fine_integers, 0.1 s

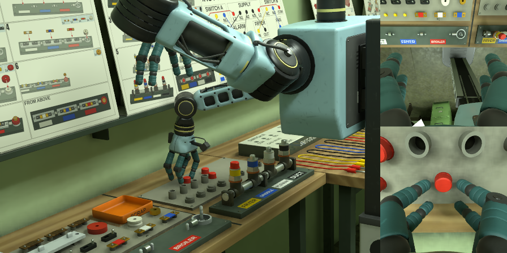R 603 -135 20, 14 0 -99, -1 100 0, 34, tips 19 -25 131, 19 25 131, -19 25 131, -19 -24 131. L 359 203 388, 0 0 -100, 0 -100 0, 112, tips 19 66 131, 19 -66 131, -19 -66 131, -19 66 131. Base. Camera -544 1279 597, 60 -77 -23, -79 -60 -5
60264,-13503,1972,-147,30023,12,3432,1858,-2523,13111,1857,2529,13145,-1857,2464,13078,-1857,-2436,13057,35899,20281,38823,31405,28,-30,11170,1856,6611,13104,1857,-6606,13105,-1857,-6606,13105,-1857,6615,13101,0,0,0

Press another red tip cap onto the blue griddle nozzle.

60266,-13509,1930,-154,30013,8,3392,1858,-2528,13108,1857,2519,13151,-1857,2498,13085,-1857,-2468,13064,35892,20278,38823,31410,28,-14,11170,1856,6611,13104,1857,-6606,13105,-1857,-6606,13105,-1857,6615,13101,-1,3,4
